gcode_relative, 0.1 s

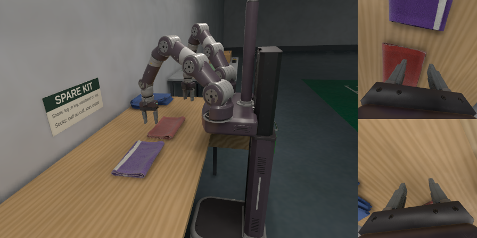R 332 -420 910, 0 -2 -100, -88 48 -1, 58. L 461 6 900, -3 -1 -100, 100 2 -3, 55. Base. Camera -28 1128 1401, 25 -89 -38, -97 -26 -5

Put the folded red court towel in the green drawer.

T1 G91 G1 X12.0 Y13.5 Z-1.3 A0.2 B0.3 C2.9 S57.6
T2 G91 G1 X1.2 Y-0.9 Z-0.7
